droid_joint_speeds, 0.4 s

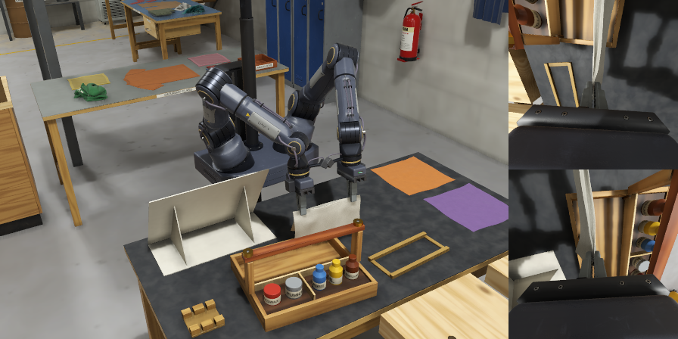R joints 1 39 20 97 -48 51 -35, 520 -138 181, 18 -3 -98, 97 -17 18, 3. L joints -21 47 -1 85 -27 49 -64, 551 45 181, 17 -3 -99, -97 17 -17, 3. Torso joints 591. Base. Camera 1599 -920 1060, -76 43 -48, 51 86 -4

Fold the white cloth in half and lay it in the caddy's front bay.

[0.40, -0.10, -0.03, -0.08, 0.03, -0.15, -0.48, 0.96, -0.28, 0.38, 0.01, -0.50, -0.02, 0.13, 0.24, 0.95, -0.001, 0.000, 0.000, 0.000]
